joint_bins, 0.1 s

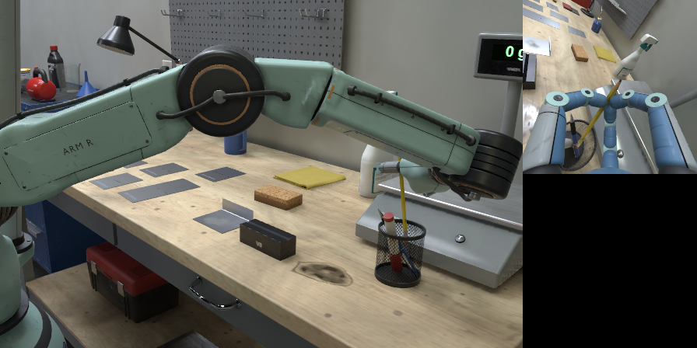R joints -3 54 51 71 91 -24, 610 265 200, -18 94 -29, 98 19 1, 4, tips 0 -14 132, 7 4 132, -7 5 132. Torso joints 278. Camera 390 -602 456, -3 95 -30, 100 4 0

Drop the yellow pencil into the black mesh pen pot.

129 131 128 128 128 125 0 128 128 128 128 128 128 128 128 128 128
